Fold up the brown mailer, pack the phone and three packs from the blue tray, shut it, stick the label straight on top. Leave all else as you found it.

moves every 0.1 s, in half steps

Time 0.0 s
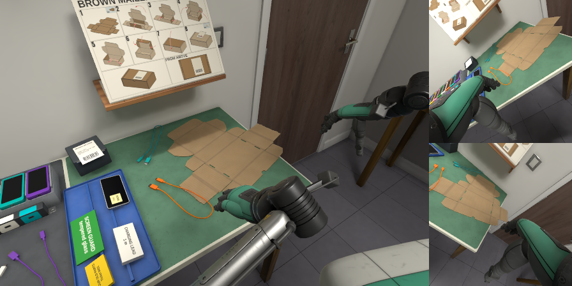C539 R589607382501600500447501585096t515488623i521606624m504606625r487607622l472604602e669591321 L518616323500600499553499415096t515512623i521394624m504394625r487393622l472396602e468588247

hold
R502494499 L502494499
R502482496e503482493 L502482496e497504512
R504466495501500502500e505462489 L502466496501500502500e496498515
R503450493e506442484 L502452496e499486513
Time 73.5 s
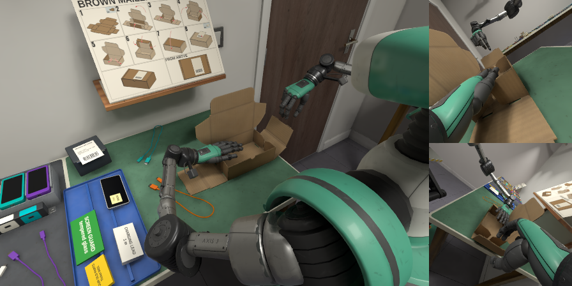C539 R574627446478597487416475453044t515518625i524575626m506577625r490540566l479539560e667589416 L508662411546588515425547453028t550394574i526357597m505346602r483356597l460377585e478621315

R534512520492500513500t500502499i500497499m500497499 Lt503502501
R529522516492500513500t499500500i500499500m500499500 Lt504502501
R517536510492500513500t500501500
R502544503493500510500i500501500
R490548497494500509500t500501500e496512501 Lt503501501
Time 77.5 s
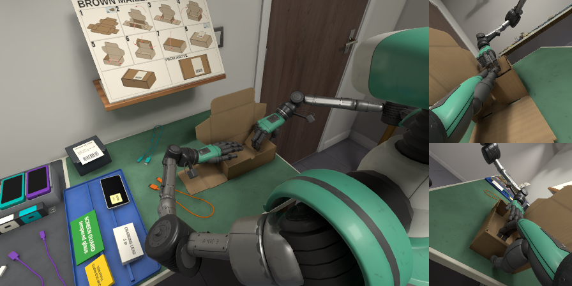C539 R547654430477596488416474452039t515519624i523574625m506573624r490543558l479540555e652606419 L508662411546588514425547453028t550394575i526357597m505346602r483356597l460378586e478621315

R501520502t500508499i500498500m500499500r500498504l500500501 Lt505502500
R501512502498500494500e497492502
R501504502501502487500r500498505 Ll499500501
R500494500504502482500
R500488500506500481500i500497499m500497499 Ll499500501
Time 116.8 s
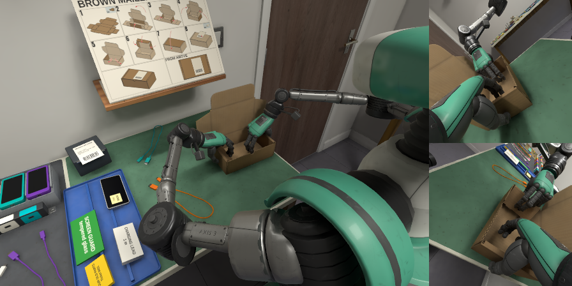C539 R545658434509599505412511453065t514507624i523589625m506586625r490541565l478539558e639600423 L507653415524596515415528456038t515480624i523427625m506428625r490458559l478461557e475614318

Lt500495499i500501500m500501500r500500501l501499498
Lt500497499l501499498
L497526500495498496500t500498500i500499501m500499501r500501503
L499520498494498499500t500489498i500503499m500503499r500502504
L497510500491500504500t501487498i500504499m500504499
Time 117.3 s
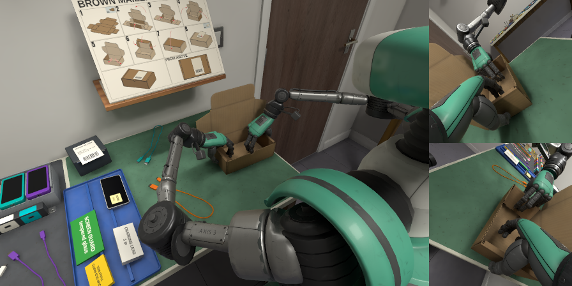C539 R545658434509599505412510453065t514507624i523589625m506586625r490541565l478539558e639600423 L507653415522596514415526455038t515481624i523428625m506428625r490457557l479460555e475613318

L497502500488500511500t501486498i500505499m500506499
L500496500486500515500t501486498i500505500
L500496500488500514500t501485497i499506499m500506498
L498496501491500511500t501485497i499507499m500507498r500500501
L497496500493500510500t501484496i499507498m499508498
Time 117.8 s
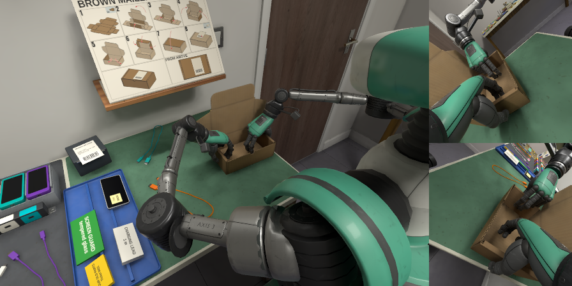C539 R545658434509599505412510453065t515507624i524588625m506586625r490541565l478539558e639600423 L506653415511599505412512453026t515474624i523433624m507433624r490459560l479460555e474610321

L497498500494500509500t501484496i500507499
L496496498t502483495i500507498m499507498
L493496497502500496500t502482495i500506499m500507498l500500499
L492494499505500489500t502481494i499507498m500507498r500500499
L490496497507498485500t502481494i499508498m500508498
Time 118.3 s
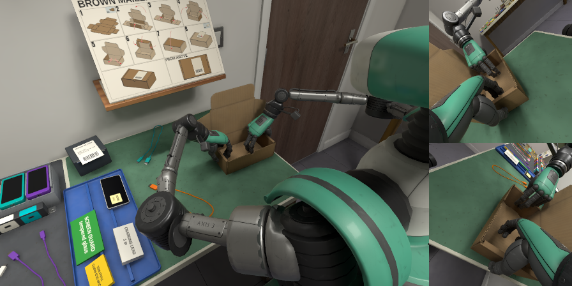C539 R545658434509599505412510453065t515507624i524588625m506586625r490541565l478539558e639600423 L505652414509599505412510454017t515469623i523437624m506437624r490458560l479460554e474609321

L490496497507500485500t502480493i499510497m500510496
L490496497508500484500t502479493i499511497m500512496l500500499
L492496499508500484500t502478492i498512497m500513495r500500499
L492496499508498484500t502477491i498513496m499514494
L493496497506500488500t502475490i498515495m499515493
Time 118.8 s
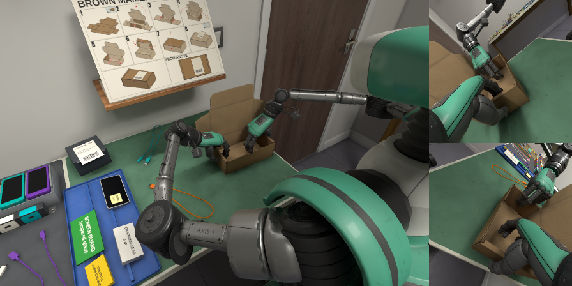C539 R545658434509599504412510453066t515507624i524590625m506586625r490541565l478539558e639600423 L504652413522597511414525455015t516467623i523437625m507437625r490458559l478460553e474613317

Lt502474490m499516493
Ri500497500m500501500 Lt502473489i498515494m499516492l501499499
Lt502472488i497516494m498516492r500499499
Lt503471487m498517491
hold
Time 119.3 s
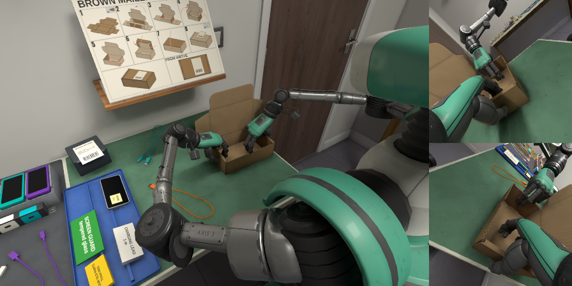C539 R545658434509599504412510453066t515508624i524591625m506586625r490541565l478539558e639600423 L504652413524596513415527455013t516467623i523439625m506439625r490457558l479459552e474613317

Lt503468486i498517494m499517491r500500499l500500499
Lt503467485m499518491
Lt503466484i497517493
Lt504464483r500500499
hold
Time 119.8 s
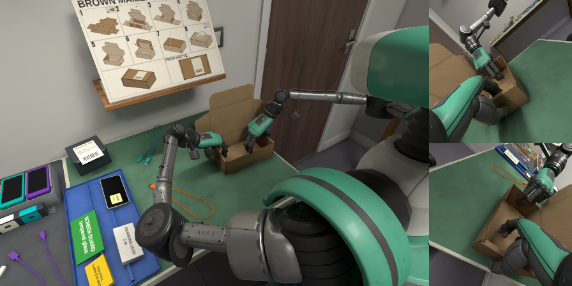C539 R545658434509599505412510453066t515508624i524591625m506586625r490541565l478539558e639600423 L504652413524596513415527455010t516467624i523441625m507441625r490457557l479459552e474613317

hold
hold
hold
hold
hold
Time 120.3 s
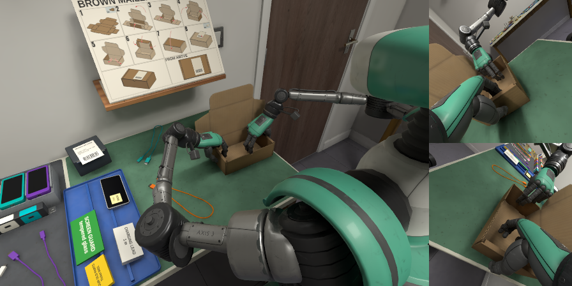C539 R545658434509599505412510453066t515508624i524591625m506586625r490541565l478539558e639600423 L504652413524596513415527456009t516466624i522442624m507442625r490456557l479459552e474613317

L497498500498498501500t503467484i499513495m498514492r500501498l500499499
L494500499496496505500t501474489i500509497m499511494
L496502498493498510500t500479492i500507498m499509496
L497504500491498514500t500482493i499505498m500507496
Rt500499500i500495501r500499501l500500501 L497508500491498514500t500485495m499506497
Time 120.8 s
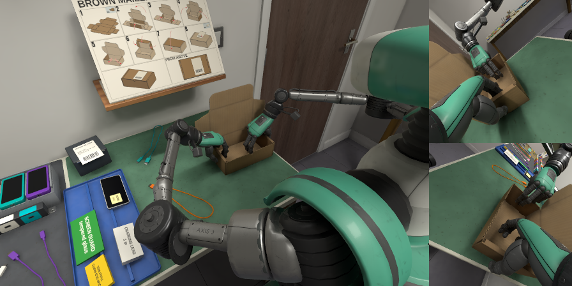C539 R545658434509599505412510453066t515508624i524592625m506587625r490541565l478539558e639600423 L504652413517598509413519454010t516466624i523441625m506441625r490457556l478458550e474611318

Rm500501501 L497512500492498513500t499487496i499504499
Ri500494501r500500501 L497514500491500511500t499489497e497488510
Rt500499500i500493501l501500501 L496518501493500510500t499490497i500504499m500506497e499490508
Ri500492501m501502501 L494522499t500491497
L493526497i500504499m500505498
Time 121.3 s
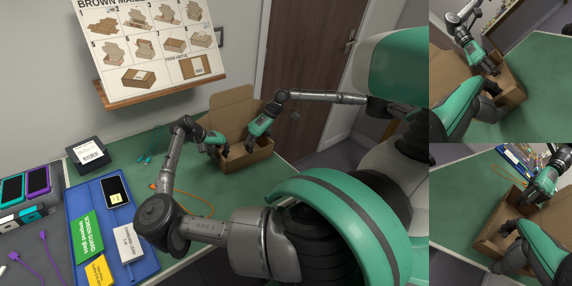C539 R545658434509599505412510453067t515507624i524591625m506586625r490540566l479539560e639600423 L504652413509599506412510453010t515466624i524440625m506440624r490457555l478458550e473609319

Ri500491500 L493528497t499492497
Ri500491500 L493530497i499503499
Rm500503500 Lt501491498i499504499m500504500
Ri499495500 L493530497
Lt500492498m500504499
Ri500497501m501502501
R502516503i500498501
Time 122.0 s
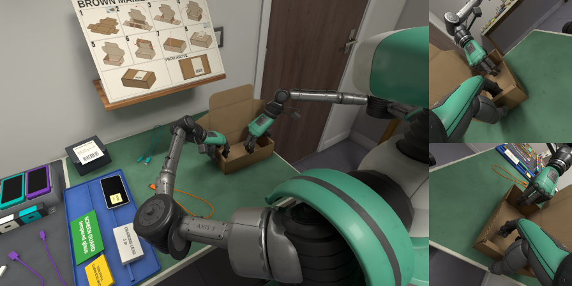C539 R545658434509599505412510453065t515506624i524584626m506587625r490540566l479539560e639600423 L504652413508599507412510453011t516466624i523440625m507440625r490457554l478458550e473609319

Ri500499501 L494526499493498500500t500493498i500503499m499503499
Ri500499500 L497516500491498501500t500494498r500500502
Ri500500499 L500510500491500504500i500502499l500501501
Ri500501500 L501502502492500506500t500495498m500503499
L501496502493500507500r500501502l501501501
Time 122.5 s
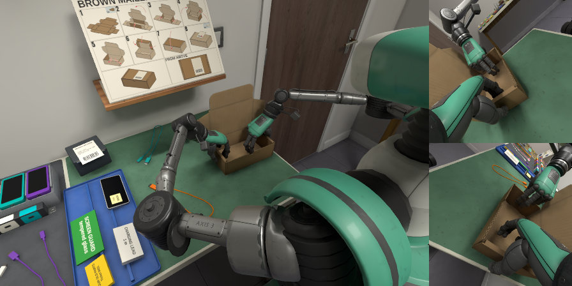C539 R545658434509599505412510453064t515506624i524584625m507587625r490540566l479539560e639600423 L504652413504600503412505453012t516467624i524439625m506440625r490457556l478459551e473608321

Ri499502500m500503501 L501494502493500507500t500495499l501500501
Ri499503500 L498494501495500506500l501500501
Ri499503500 L498496501t500495499r499500501
Ri499504500
Rm499502501 Lr500500501l500500501
Ri499504500
Ri499505500 Lt501492498i499504499m500505498r500501501l500501501
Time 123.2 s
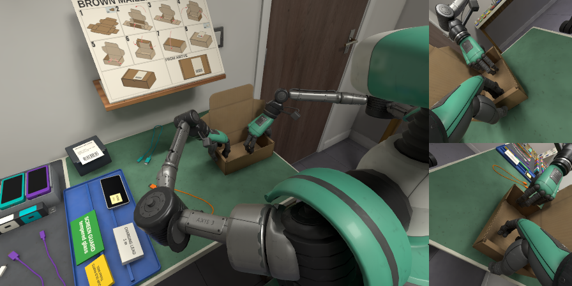C539 R545658434509599505413511453065t515506624i523585625m506588625r490540566l479539560e639600423 L504651413501600500412501453012t515466624i524439625m506439625r490458558l478459553e473607322

Lt502481493i498509497m499510495
Ri500506500 L498502501502500496500t504469485i497516494m499516492
L497502500505500489500t505465482i497518493m499518491r500499499l501499499
Ri500507500m500502502 L497502500508500484500t505465482r500499498l501499498
L496500501510500480500
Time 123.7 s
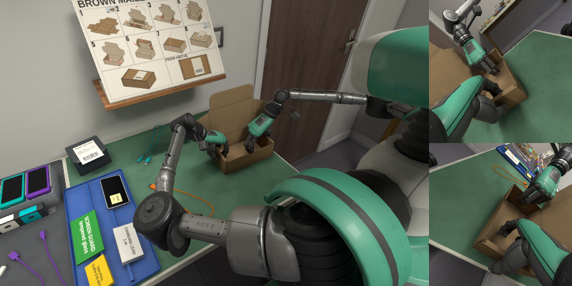C539 R545658434509599505413511453065t515506624i523586625m507587625r490540566l479539560e639600423 L503652413508600504412509453003t516463623i523444624m508444623r490457557l479459552e473608320

Ri500507500 L494500499510500480500r500499498l500499499
Ri500506500 L494500499510500480500
Rm499502501 L496500498509500481500m496515492l500500499
L496500498507498483500
L497500500505498487500
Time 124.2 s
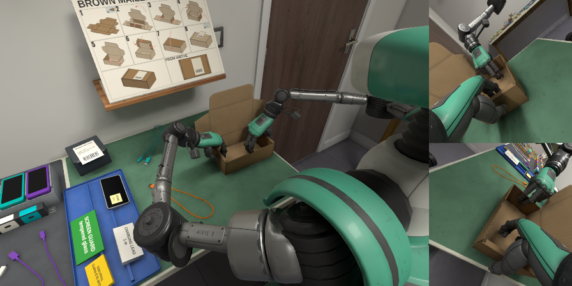C539 R545658434509599505413510453067t515506624i523589626m507588625r490540566l479539560e639600423 L503651412523597512415526454003t515462623i523444624m502444624r490456557l478458551e473612316

Ri500503500
L497500502
hold
Ri501502499
hold
Rm499501501 L497500502500498500500t504474488i498511495m504513492
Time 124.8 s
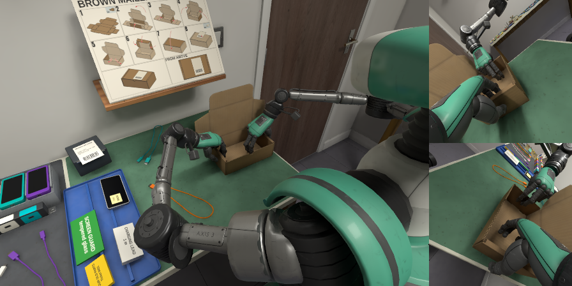C539 R545658434509599505412510453067t515506624i524589625m506587625r490540566l479539560e639600423 L503651412524596513415527455003t515462623i523443624m501444624r490456557l478458551e474613316

Ri501501500 L500502503497498502500t503480492i499508496m505510494
L500504503495498506500t503484494i499507497m504508495
Ri501500500 L502506503491500511500t502487496i499506498m502507496
Ri500499500 L502510503491500514500t501490496i499505498m500506497
L501512502491500514500t501491497i499504498m500505497e497484512
